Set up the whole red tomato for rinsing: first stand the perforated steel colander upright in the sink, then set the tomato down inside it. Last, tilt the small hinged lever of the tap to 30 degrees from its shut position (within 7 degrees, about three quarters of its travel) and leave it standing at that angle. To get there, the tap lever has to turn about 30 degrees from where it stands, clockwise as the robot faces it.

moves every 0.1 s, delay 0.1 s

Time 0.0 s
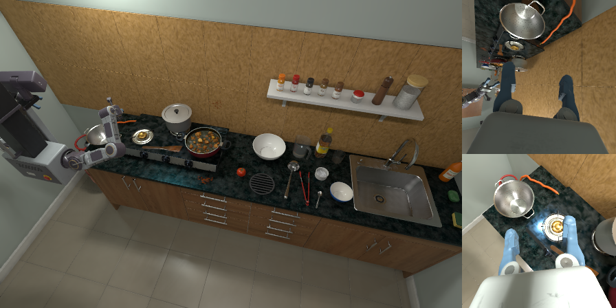C550 R316766556461568563572479566072e343757473 L184765582565572526475488596072e122753525

hold
R500497500 L500497500
R500490500e500490500 L500490500e500490500
R500482500e500481500 L500482500e500481500
R500476500e501475500 L500476500e499475500
R500477500e501476500 L500477500e499476500
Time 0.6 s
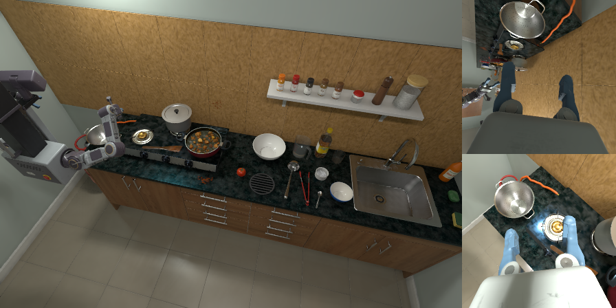C550 R316764556461568563572479566072e343755473 L184762582565572526475488596072e122750525

R500484500 L500483500
hold
R500497500 L500497500
hold
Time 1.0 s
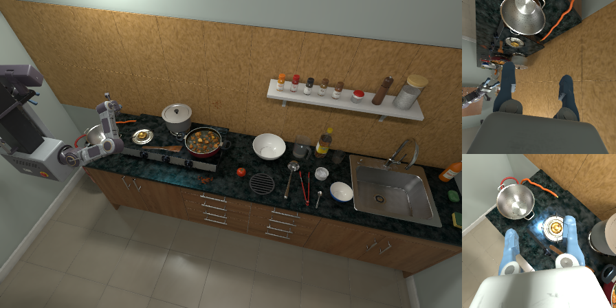C550 R316758556461568563572479567072e343749473 L184756582564572526475488596072e122744525

hold
hold
R498506500498503500500 L504505499502503501478
R496514499496507501500 L508511498504506503500
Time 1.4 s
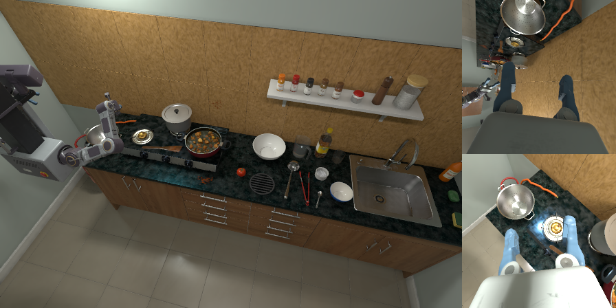C550 R316758556462568563572479566072e343749473 L184756582564572526476487596072e122744525

R493528498492513501500 L516523496507512506500
R490540497488519502500 L524534495510517509500
R486552496484525502500 L531546493513522512500
R484560495482529503500 L536554492515526513500
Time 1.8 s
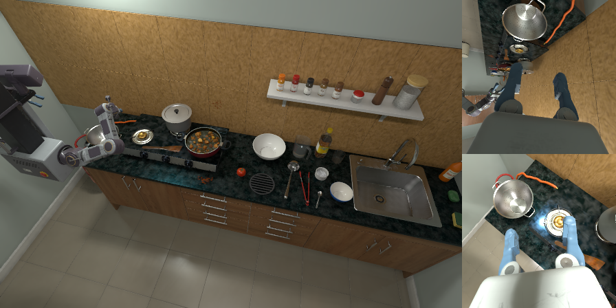C550 R314766556470573561581486557072e344750473 L189764581562575523489479597050e122745526

R484561495482529503500 L539559491516528514500
R485556495484527503500 L539561490517529514500
R488544495487522502500 L539563490517528514500
R491531496491516502500 L538563490517528513500
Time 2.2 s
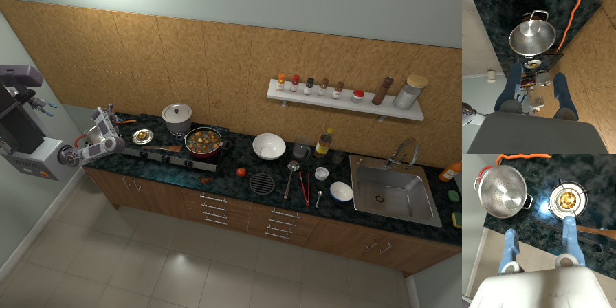C550 R309787554487584552596498528072e343750478 L203785578555581519526461588050e126746533

R495518497494509501500 L537564491516527513500
L537564491516527513500
L536565491515526513500
L535565492515526512500e544503538
